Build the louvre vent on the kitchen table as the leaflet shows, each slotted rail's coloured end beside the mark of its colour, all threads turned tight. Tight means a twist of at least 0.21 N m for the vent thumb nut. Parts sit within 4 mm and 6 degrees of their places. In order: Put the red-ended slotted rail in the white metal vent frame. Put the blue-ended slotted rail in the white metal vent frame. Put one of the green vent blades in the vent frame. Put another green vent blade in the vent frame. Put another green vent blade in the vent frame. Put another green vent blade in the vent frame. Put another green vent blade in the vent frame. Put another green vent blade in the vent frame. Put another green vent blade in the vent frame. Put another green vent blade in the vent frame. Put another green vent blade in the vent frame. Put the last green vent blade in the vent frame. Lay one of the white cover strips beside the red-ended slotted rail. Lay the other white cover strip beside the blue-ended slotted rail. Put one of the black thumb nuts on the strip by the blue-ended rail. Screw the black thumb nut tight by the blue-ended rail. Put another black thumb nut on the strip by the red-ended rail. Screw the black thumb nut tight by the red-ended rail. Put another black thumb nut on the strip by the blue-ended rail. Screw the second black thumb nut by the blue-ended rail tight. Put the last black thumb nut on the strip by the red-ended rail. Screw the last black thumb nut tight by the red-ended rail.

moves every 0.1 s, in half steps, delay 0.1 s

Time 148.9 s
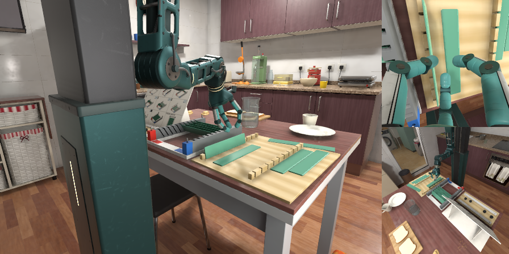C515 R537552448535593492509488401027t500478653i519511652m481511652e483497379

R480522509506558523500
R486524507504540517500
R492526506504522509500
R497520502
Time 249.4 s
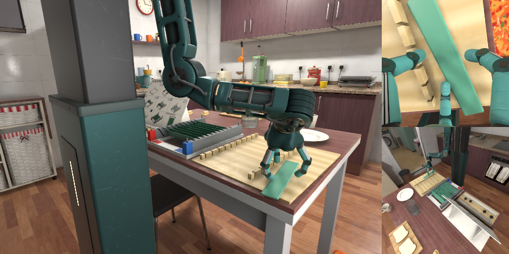C515 R567570394514596524495525403070t500457653i537521653m463522652e497503385

R525496512
R513488508500500500500
R501480504497500502500
R493482497491500504500
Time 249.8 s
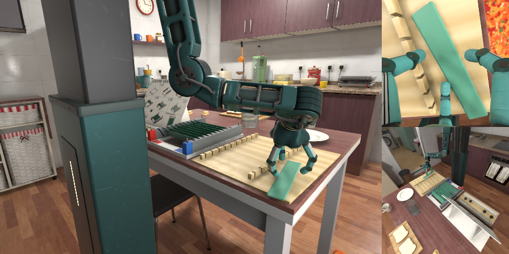C515 R571568396514596524495525403070t500457653i537521653m462522652e501502385

R493488493486500507500
R490494490482500510500
R492496488481498511500
R491496487481498511500
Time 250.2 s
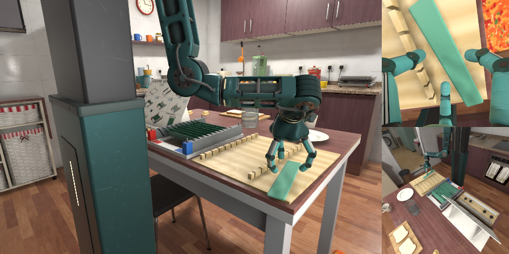C515 R569566394509599514494514401070t500457653i537521653m462522652e500502386

R491496487482500512500
R493496490485502510500
R495498493488500508500
R498498497492500503500
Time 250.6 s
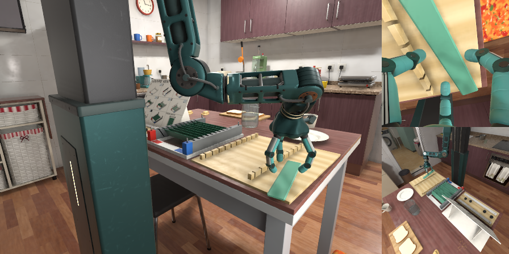C515 R567565392502600503494503400070t500457653i537521653m462522652e501502386

hold
hold
hold
R497510502501502502500
R495520503
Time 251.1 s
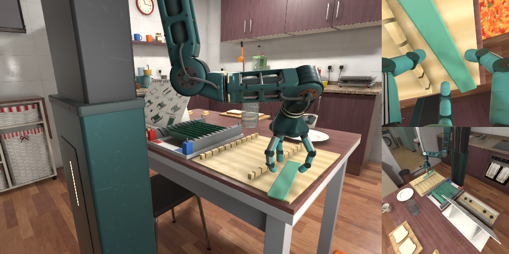C515 R567565391500600499494500400070t500457653i537521653m462522652e501502386

R495528503500502500500
R497530502
R498526501
R500518500
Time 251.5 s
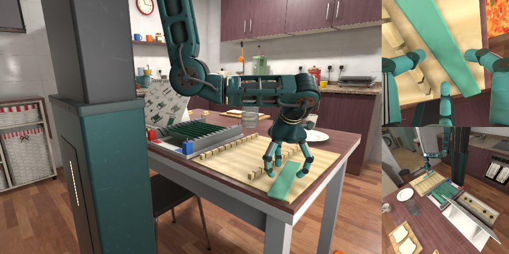C515 R566569392500600500492500400070t500457653i537521653m462522652e501502386

hold
hold
Rt500503500i498499500m502499500
Rt500505500i496498500m504498500
Rt500505500
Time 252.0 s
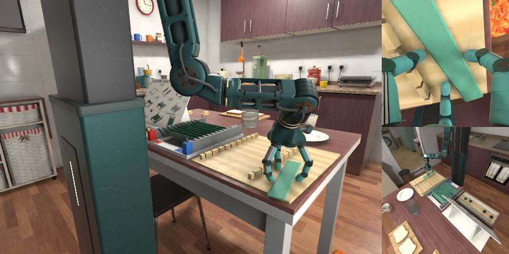C515 R566572392500600500492500400069t500457653i537521652m463522652e501502386

Rt500505500i496498500m504498500
Rt500501500i499500500m501499500
Rt500504499i495497499m505497499
Rt500507498i491495498m510494498
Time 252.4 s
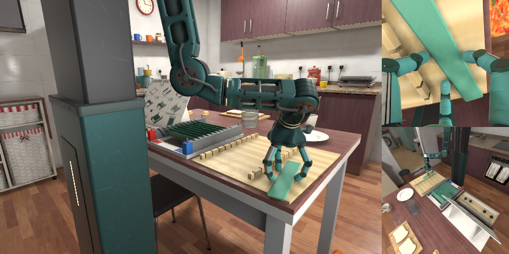C515 R566572392500600500492500400061t500463653i534519652m466520652e501502386

Rt500510498i488493497m512493497
Rt500498501i501501501m500500501
Rt500501501i502501501m502499501
Rt500502501m503499501
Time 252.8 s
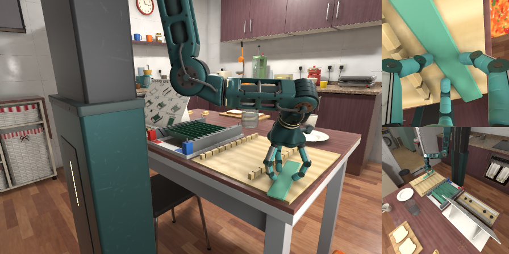C515 R566572392500600500492500400049t500468652i529517651m471517652e501502386

hold
Rt500504500m504498500
Rt500504500m505497500
Rt500505500
Rt500505500m505497500
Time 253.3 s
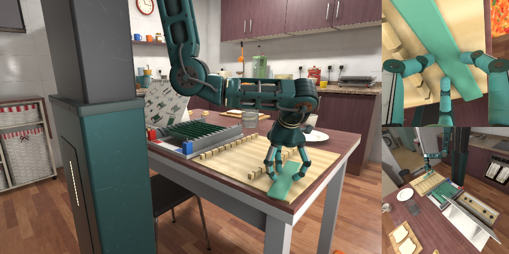C515 R566572392500600500492500400045t500472652i530518652m474515653e501502386

Rt500505500i501500501m505497500
Rt500505500m505497500
Rt500506499m506497499
R503504501t500506500m506497500
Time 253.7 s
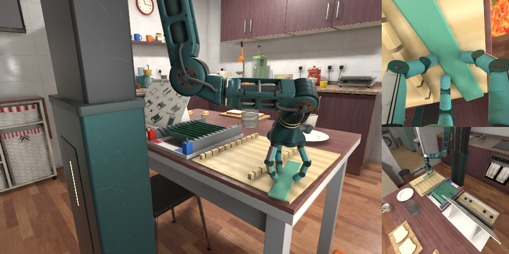C515 R566572392500600500492500400041t500476653i532518653m477513653e501502386

Rt500506499m506497499
Rt500506499m506497499
Rt500507499m506496499
Rt500507499
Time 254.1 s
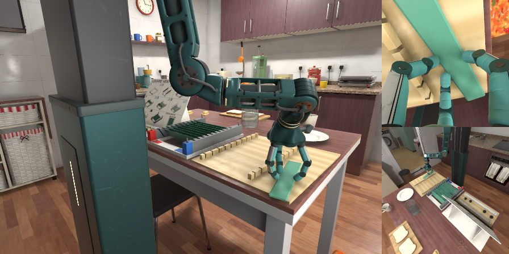C515 R566572392500600500492500400037t500480653i533519653m481511653e501502386

Rt500507499m506497499
Rt500507499i498499499m506496499
Rt500507499
Rt500508499i498499499m506496499
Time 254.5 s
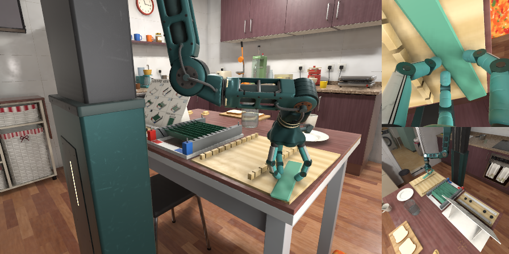C515 R566572392500600500492500400032t500484654i535520653m485509653e501502386

Rt500508499i499499500m506497499
Rt500508499i499499500m506497499
Rt500508498i499500499m506497499
Rm506497499
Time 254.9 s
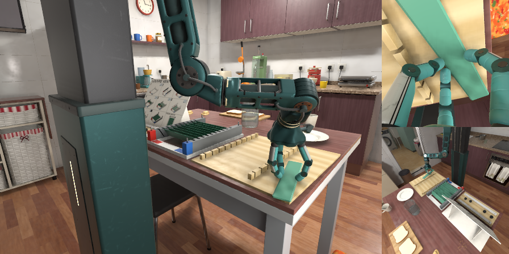C515 R566572392500600500492500400026t500490654i537521653m490506653e501502386

Ri499499499m506497499
Rt500505497i494497499m504498497
Rt500508495i489494498m508496494
Rt500510494i486492497m510494492
Rt500510495
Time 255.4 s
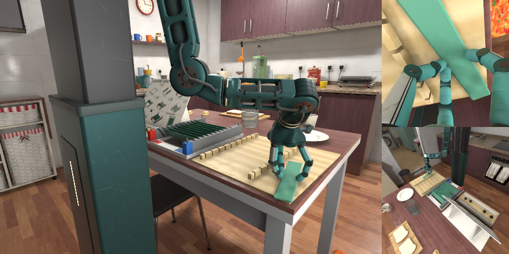C515 R566572392500600500492500400023t500493653i538522652m493504652e501502386

hold
Rm510494494
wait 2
R500494500
R500488500
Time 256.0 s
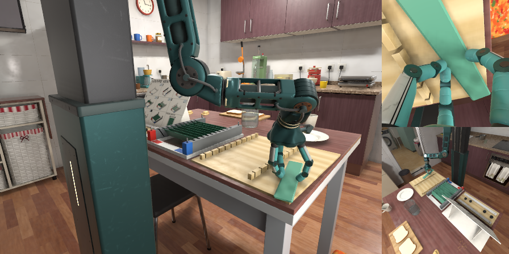C515 R566572392500600500492500400022t500493652i538522652m493504652e501502386

R502480499
R500478500
R499482498
hold
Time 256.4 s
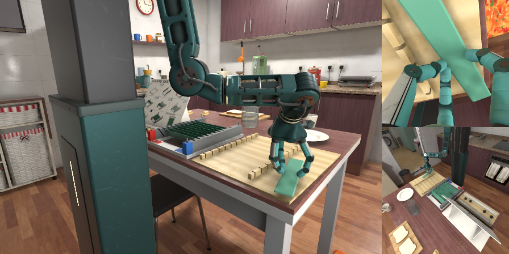C515 R566568392500600500492500400022t500493652i538522652m493504652e501502386

hold
hold
R501486502
R499468506
R495450518
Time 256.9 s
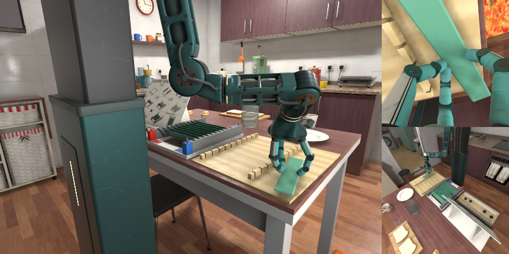C515 R566567392500600500492500400022t500493652i538522652m493504652e500502386

R487444531500496500500
R469452543500488500500
R450468551500478500500
R434484555500472500500
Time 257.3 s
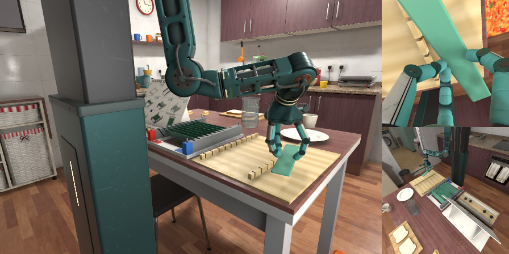C515 R565558396500600500494500400022t500493652i538522652m493504652e497503388

R431494555502470499500
R430496553502468499500
R431496555503468501500
R431496555501468502500
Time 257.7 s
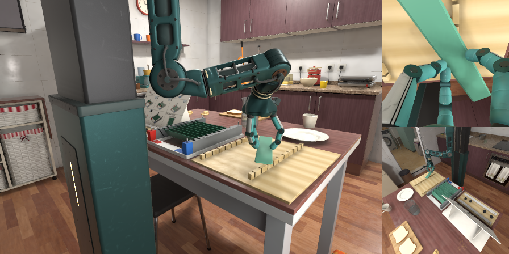C515 R550555408501600500516500401022t500493652i538522652m493504652e486503388

R431496555500468500500
R431496555502468499500
R429496556503470501500
R430496553503470501500
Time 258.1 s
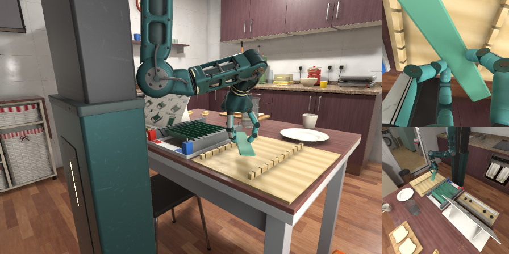C515 R535554420502600500539499408022t500493652i538522652m493504652e478502386

R430496553502468499500
R431496555502468499500
R431496555503468501500
R431496555503470501500
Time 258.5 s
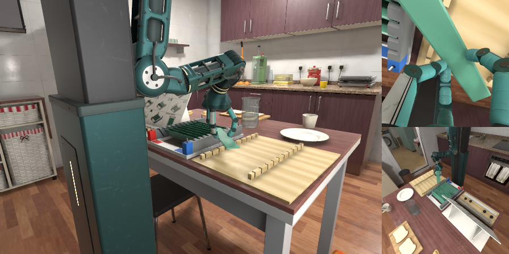C515 R521553431502600501558499419022t500493652i538522652m493504652e475502379

R431496555503470501500
R431496555501468502500
R430496558501468502500
R430496558503468501500
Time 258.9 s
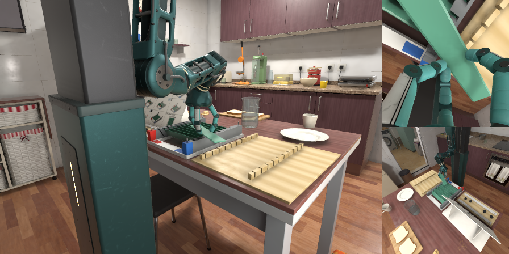C515 R506552441503600502575499433022t500493652i538522652m493504652e479502376

R430496558504468502500
R430496558504468502500
R432496557501470502500
R437504553501472502500
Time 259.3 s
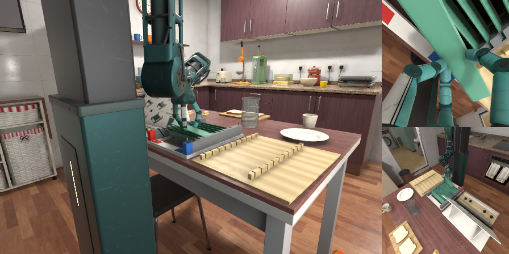C515 R492552453502600503588500452022t500493652i538522652m493504652e486503380

R447512546501476502500
R466524528501484502500
R485528513
R496520505
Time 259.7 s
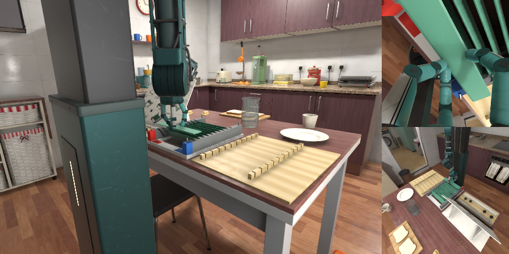C515 R481553461501600504594500467022t500493652i538522652m493504652e489503388

hold
hold
hold
R502506499t500515491i478487493m517490488
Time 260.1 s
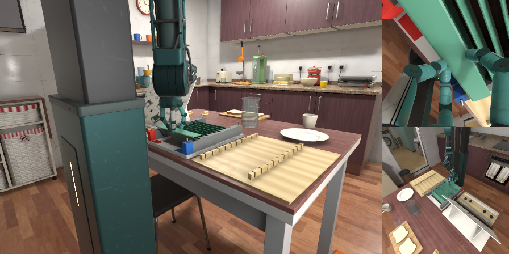C515 R480557462501600504595501468022t500493652i538522652m493504652e489503389

R502510499499500503500t500522485i468481487m526485479
R503512498t500524484i466480486m527484477
R503512501498500501500t500523485m526485478
R502508499498500501500t500509493i473485491m514492488
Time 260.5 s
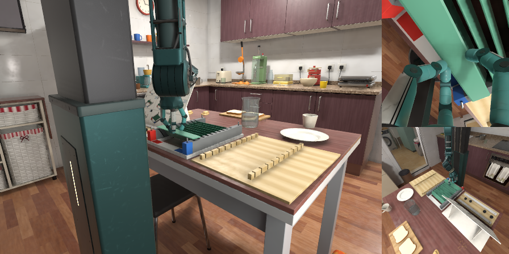C515 R481558462500600504595502468021t500494652i538522652m494503651e489503389

Rt500485500i489493498m489506499
Rt500464502i501500500m475514501
Rt500466502i502501500m468519502
Rt500472500i505503500m469518501
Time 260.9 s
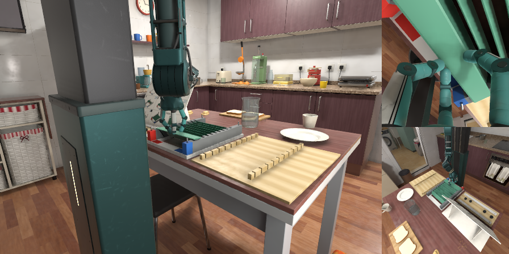C515 R481559462499600503595502468024t500489650i535520652m491505649e489503389

Rt500489499m485509500
Rt500496500m496502500
Ri500500501
Rt500501500
Rt500501500i499500500
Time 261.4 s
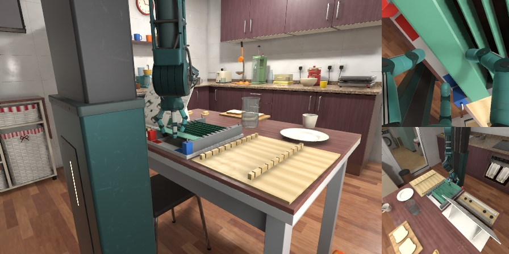C515 R481559462499600503595502468072t500456652i538522653m462522652e489503389

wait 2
R501484502
R501470502499496498500t500503500i498499500m502499500
R498470501495484486500t500508500i493496500m507496500
R494484499493470473500t500512500i490494500m510494500
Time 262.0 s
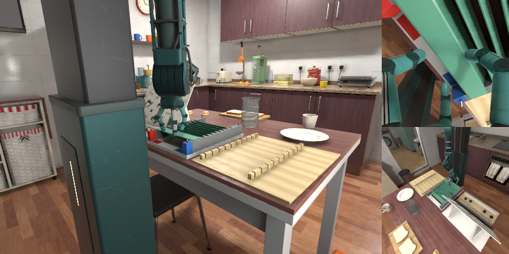C515 R481556462499600503595501469070t500457652i537522652m462522652e489503390

R492496498493458461500t500512500i490494500m510494500
R489504495492450457500t500502500i497498500m503499500
R488508494495448455500t500510497i487493496m513493496
R490508492501448453500t500502500i497498500m503498500
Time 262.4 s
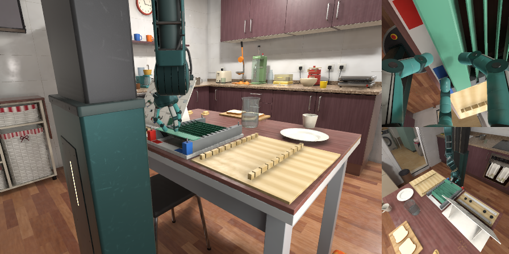C515 R480555461523597502597477496047t500469652i527516652m472516652e488503394

R490508492507448454500t500506499i493496498m507496498
R490510490510448454500t500512496i486492494m514492494
R490512490515448455500t500499501i502501501m498501501
R490512490519448458500
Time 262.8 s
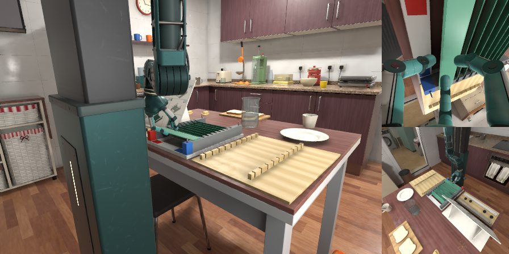C515 R479556460550584519580446528029t500476651i519511650m480511650e487503393

R493510490522450461500
R496512491522454465500
R497518492519468478500
R498524497509482489500
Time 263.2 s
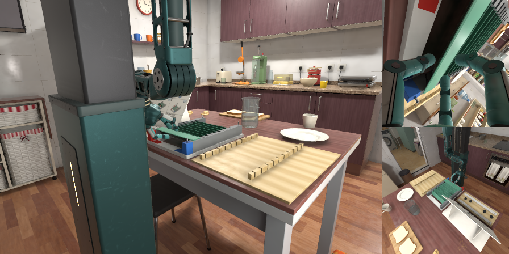C515 R478557460560566546552425540038t500472652i523513652m476514652e491503385

R500518500
R498508501502498499500
hold
hold
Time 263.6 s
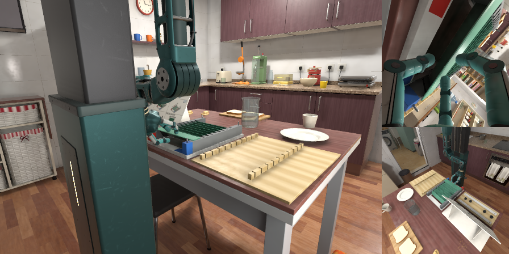C515 R478561459559557557541418540039t500472653i524514652m475514652e493503384

R507500503
R513500508
R517500515
R517500517
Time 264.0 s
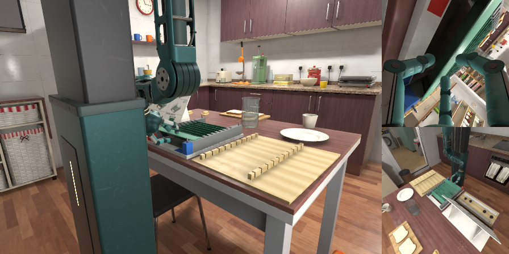C515 R479561460559557557541418540039t500472653i524514652m475514652e493503383

R517500517
R514500513t500503500i498499500m501499500
R507500507t500505500i496498500m506496500
Rt500505500m509495500
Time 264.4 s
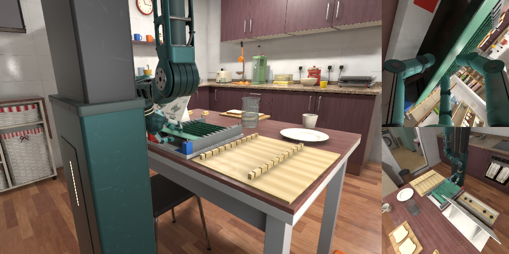C515 R482561463559557557541418540039t500473653i524514652m475514652e492503384

Rt500505500i496498500m503498500
Rt500505500i496498500m504498500
Ri496498500m502499500
Rt500501500i499500500m501499500
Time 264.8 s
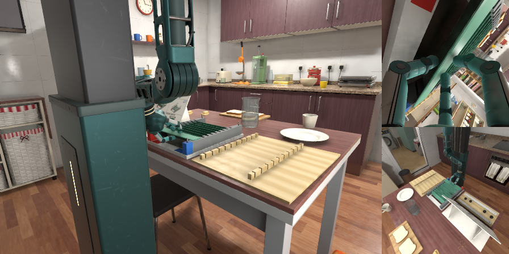C515 R482561464559557557541418540026t500479653i519511652m481511652e492503384

Rt500505498i494496497m507496497
Rt500510496i488493494m513493494
R500496500t500517492i480488489m521488488
R500494500t500521488i475485482m527485481
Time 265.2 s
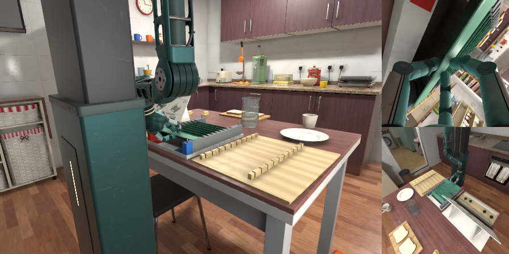C515 R482561464559557558541418540013t500485651i513507650m487508650e492503384

R500498500498500501500i479488484m523487483
R500500500t500521488i482490487m519489486
R500492500
R499482498
